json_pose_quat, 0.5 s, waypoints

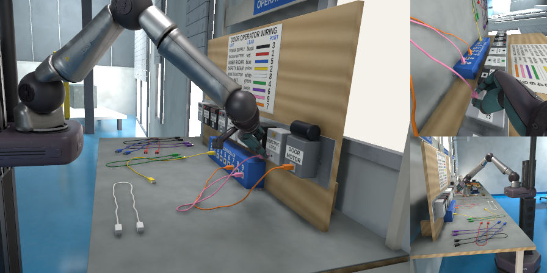R 673 -164 165, 72 1 -69, -1 100 0, 3, tips 16 35 124, 17 60 125, 7 45 63, -10 43 55, -22 42 50. Base. Camera 227 -926 392, 32 92 -21, 95 -31 6
{"arm": {"position": [0.673, -0.164, 0.165], "rotation": [0.393, -0.002, 0.919, 0.003], "gripper": 0.003, "thumb": [0.016, 0.035, 0.124], "index": [0.017, 0.060, 0.125], "middle": [0.007, 0.045, 0.063], "ring": [-0.010, 0.043, 0.055], "little": [-0.022, 0.042, 0.050]}, "base": [0.000, 0.000, 0.000]}

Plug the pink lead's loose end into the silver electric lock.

{"arm": {"position": [0.684, -0.164, 0.164], "rotation": [0.396, 0.001, 0.918, -0.002], "gripper": 0.001, "thumb": [0.020, 0.052, 0.118], "index": [0.019, 0.044, 0.119], "middle": [0.007, 0.044, 0.063], "ring": [-0.010, 0.044, 0.055]}}
